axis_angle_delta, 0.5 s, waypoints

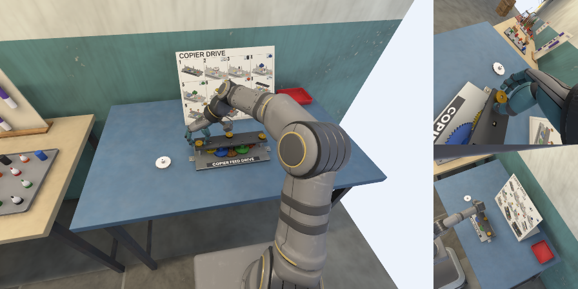R 502 132 78, 0 0 -100, 15 99 0, 31, tips 13 17 104, 20 61 105, 5 60 105. Base. Head -9 47. Camera 19 146 574, 68 -11 -73, -16 -99 0

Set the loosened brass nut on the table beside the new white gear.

position: 0.2 0.1 0.1; rotation: -0.01 0.00 -1.00 63.1; gripper: 3.3; thumb: 0.0 -0.1 0.0; index: 0.0 0.0 0.0; middle: 0.0 0.1 0.0
base: 0.0 0.0 0.0
